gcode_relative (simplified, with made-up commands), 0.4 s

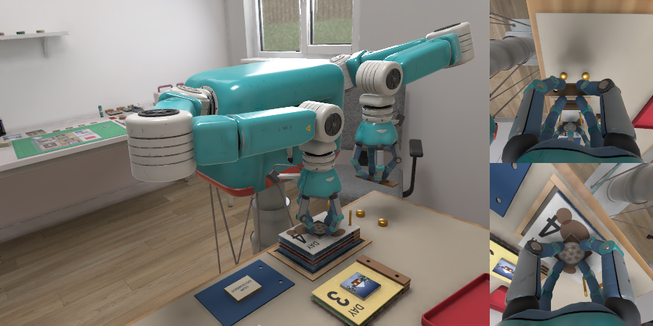R 349 -168 922, 0 0 -100, 2 100 0, 34, tips 0 -22 122, 25 0 122, 0 25 122, -25 0 122. L 350 14 973, 1 0 -100, 70 71 1, 25, tips 0 19 122, 20 0 123, 0 -19 123, -18 0 122. Base. Camera 780 -653 1308, -76 55 -36, 61 79 -8

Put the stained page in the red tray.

T1 G91 G1 X0.4 Y-0.6 Z12.8 A0.0 B0.0 C0.0 S19.0
T2 G91 G1 X0.0 Y0.0 Z0.0 A0.0 B0.0 C0.0 S9.9
